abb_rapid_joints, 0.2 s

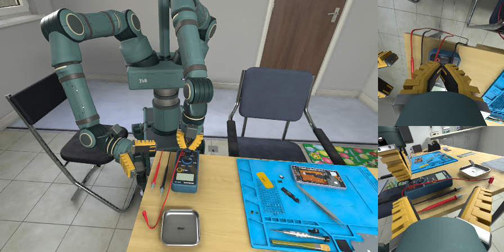R joints 23 69 3 87 89 57 15, 651 -118 807, 51 84 -18, 85 -52 0, 87. L joints -36 72 -43 81 40 47 -26, 613 17 823, -3 -11 -99, 23 97 -12, 0. Torso joints 95. Camera 1156 -97 1272, -81 17 -56, 18 98 4
T_ROB_R: MoveAbsJ [22.7,69.2,3.4,87.1,89.3,56.9,15.3], vmax, fine, tool0;
T_ROB_R: g_MoveTo 87.0;
T_ROB_L: MoveAbsJ [-36.5,72.3,-42.8,81.0,39.8,47.5,-26.0], vmax, fine, tool0;
T_ROB_L: g_MoveTo 0.0;
Set_torso [94.7];

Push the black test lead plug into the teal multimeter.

T_ROB_R: MoveAbsJ [22.7,69.3,3.4,87.0,89.3,56.9,15.3], vmax, fine, tool0;
T_ROB_L: MoveAbsJ [-35.8,73.1,-42.2,80.7,40.1,46.5,-26.3], vmax, fine, tool0;
